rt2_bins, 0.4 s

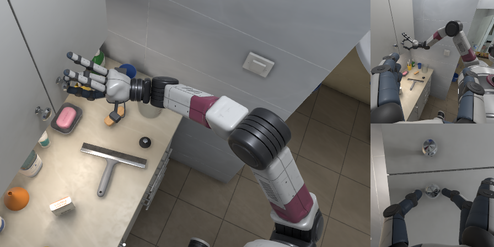R 722 -292 539, 93 38 0, 0 1 100, 41, tips 0 -31 145, 23 99 132, 0 28 146, -23 100 132. L 277 138 650, 32 -95 -7, -95 -32 0, 126, tips 0 76 145, 23 -74 147, 0 -74 147, -23 -74 147. Camera 377 73 1423, 5 -41 -91, -91 -40 13

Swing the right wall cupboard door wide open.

0 132 130 128 128 128 128 162 128 128 128 128 127 129 128 128 128 128 128 129 128 128 128 128 128 128 0 128 128 128 128 128 128 128 128 128 128 128 128
